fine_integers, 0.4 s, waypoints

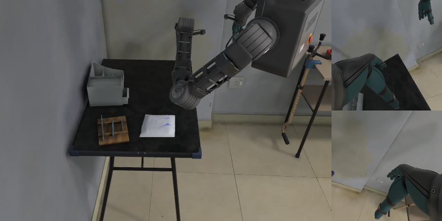R 351 -373 991, 2 -1 -100, 38 -92 2, 96, tips 15 -12 123, 21 106 124, 4 106 125, -13 107 122. L 460 -1 1013, 0 -4 -100, -65 76 -3, 96, tips 15 12 123, 21 -106 124, 4 -106 125, -13 -107 122. Base. Camera -270 1228 1737, 45 -65 -61, -82 -58 2
35076,-37286,99149,30684,6116,314,9600,1494,-1203,12307,2112,10564,12424,394,10632,12533,-1255,10667,12163,46033,-72,101332,10788,-29302,635,9600,1503,1197,12309,2112,-10564,12424,396,-10618,12530,-1256,-10691,12154,0,0,0

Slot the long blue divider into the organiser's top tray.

35030,-37292,99132,30684,6116,304,9600,1492,-1200,12307,2112,10562,12425,393,10631,12533,-1256,10666,12164,46273,1315,101503,11424,-29062,639,9600,1503,997,12409,2112,-10364,12524,396,-10418,12530,-1256,-10491,12154,9,-21,-2
